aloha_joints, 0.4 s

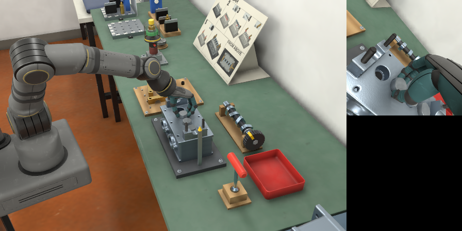R joints 86 30 81 116 122 -30 -142, 497 -105 99, 0 0 -100, 98 -17 0, 21, tips 12 23 105, 20 57 105, 5 56 105. Torso joints 515. Base. Camera 54 -956 784, 35 73 -59, 89 -46 -4
[1.500, 0.519, 1.410, 2.029, 2.125, -0.524, -2.477, 0.26, 0.012, 0.023, 0.105, 0.020, 0.057, 0.105, 0.005, 0.056, 0.105, 0.515, 0.000, 0.000, 0.000]

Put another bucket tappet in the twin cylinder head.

[1.497, 0.517, 1.403, 2.032, 2.120, -0.518, -2.472, 0.29, 0.012, 0.021, 0.105, 0.020, 0.058, 0.105, 0.005, 0.057, 0.105, 0.515, 0.000, 0.000, 0.000]
